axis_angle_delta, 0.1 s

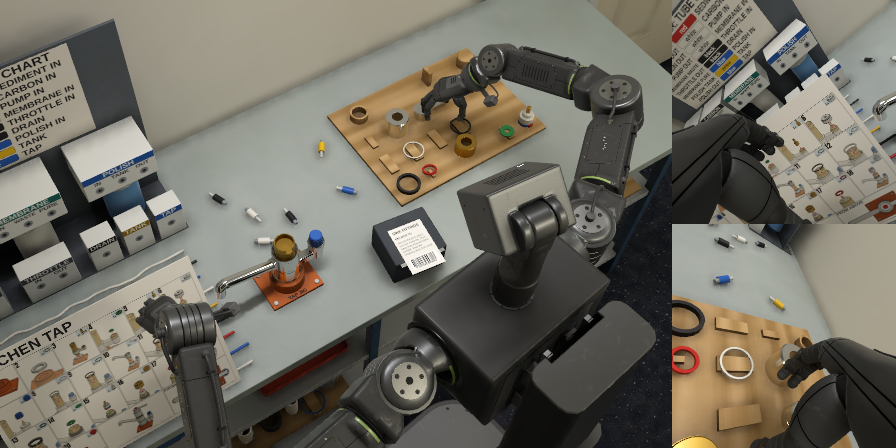R 556 -399 92, -2 1 -100, 75 66 -1, 58, tips 13 4 104, 20 74 106, 5 75 105, -8 34 56, -18 33 50. L 394 409 301, 0 0 -100, -100 0 0, 81, tips 13 10 103, 18 -89 104, 3 -90 105, -11 -90 102, -24 -88 86. Base. Camera -263 628 1597, 42 -36 -83, -65 -76 1

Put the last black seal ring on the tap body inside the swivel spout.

right position: -0.7 -5.4 -3.0; rotation: -0.13 -0.17 0.98 4.8; gripper: 5.8; thumb: 0.0 0.0 0.0; index: 0.0 0.0 0.0; middle: 0.0 0.0 0.0; ring: 0.0 0.0 -0.1; little: 0.1 0.0 0.0
left position: 0.0 0.0 0.0; rotation: -0.98 0.20 0.02 0.1
base: 0.0 0.0 0.0
